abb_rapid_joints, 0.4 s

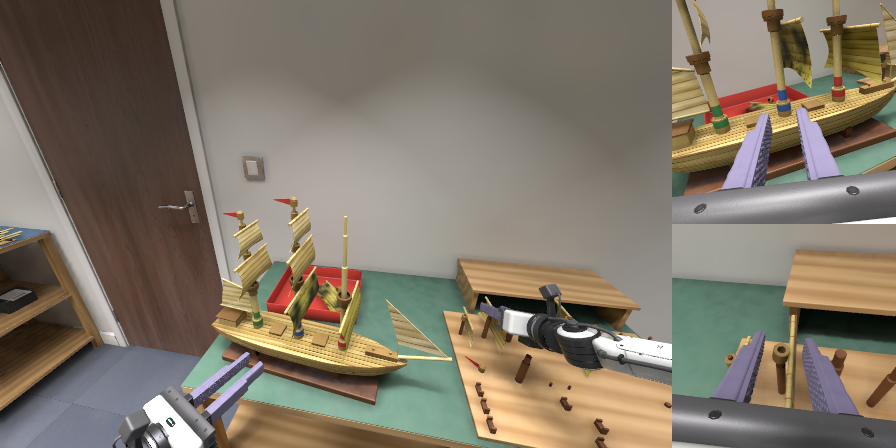R joints 78 70 -112 81 -7 -19 -61, 642 -532 120, 86 -15 -48, -24 -96 -14, 44. L joints 10 43 -38 103 -43 5 82, 546 106 146, 75 -66 -9, -66 -75 0, 30. Torso joints 389. Base. Camera 161 -14 623, 91 -14 -40, -15 -99 0
T_ROB_R: MoveAbsJ [78.5,69.9,-112.5,81.4,-7.5,-19.1,-61.0], vmax, fine, tool0;
T_ROB_R: g_MoveTo 43.8;
T_ROB_L: MoveAbsJ [10.2,43.0,-38.0,103.4,-43.1,4.5,82.4], vmax, fine, tool0;
T_ROB_L: g_MoveTo 29.6;
Set_torso [388.6];
Set_base [0.0,0.0,0.0];

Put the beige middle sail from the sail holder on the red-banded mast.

T_ROB_R: MoveAbsJ [78.5,69.9,-112.5,81.4,-7.4,-19.2,-61.1], vmax, fine, tool0;
T_ROB_R: g_MoveTo 3.8;
